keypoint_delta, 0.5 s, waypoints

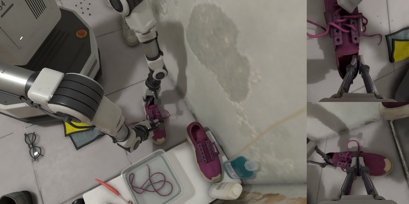R 57 852 268, 50 69 53, 40 35 -84, 3. L 11 883 381, -21 93 -30, -95 -26 -15, 4. Camera 947, 5 91 40, 100 -5 0

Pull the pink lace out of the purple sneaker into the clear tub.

R491500496498498505501502497 L500500500505501501497499500
